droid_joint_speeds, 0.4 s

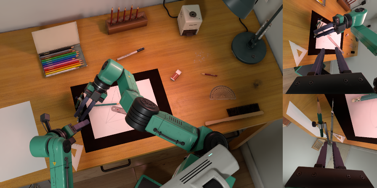R joints 104 -11 140 83 99 92 5, 549 -138 96, 14 81 -57, -92 -10 -37, 16. L joints 75 21 -61 82 104 -79 -148, 499 -81 206, -16 -69 -71, -38 -62 69, 35. Torso joints 677. Camera 239 262 1581, 9 -38 -92, -87 -48 11

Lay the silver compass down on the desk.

[0.02, -0.09, 0.08, -0.02, 0.26, -0.40, 0.65, 1.00, 0.00, 0.00, 0.00, 0.00, 0.00, 0.00, 0.00, 0.57, 0.000]
